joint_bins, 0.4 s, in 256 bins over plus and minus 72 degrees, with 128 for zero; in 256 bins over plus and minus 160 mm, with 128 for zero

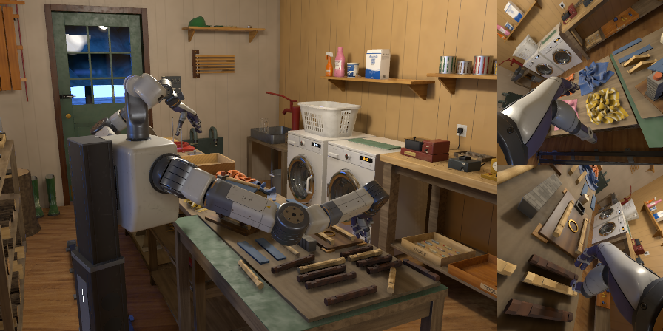R joints 55 49 -33 55 90 -76 -81, 659 -452 77, 26 -8 -96, 40 91 3, 29, tips 15 25 124, 24 68 125, 6 69 125, -10 40 66, -22 39 60. L joints 106 76 -67 110 -94 94 -147, 480 380 366, 0 0 -100, -100 0 0, 96, tips 15 12 123, 21 -106 124, 4 -106 125, -13 -107 122, -28 -104 102. Torso joints 683. Base. Camera -593 -1330 685, 62 75 -23, 77 -64 0

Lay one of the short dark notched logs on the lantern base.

134 122 125 115 128 116 111 79 128 128 128 128 128 128 128 128 128 128 128 128 128 128 128 128 128 128 128 128 128 128 255 128 128 128 128 128 128 128 128 128 128 128 128 128 128 128 128 128 128 128
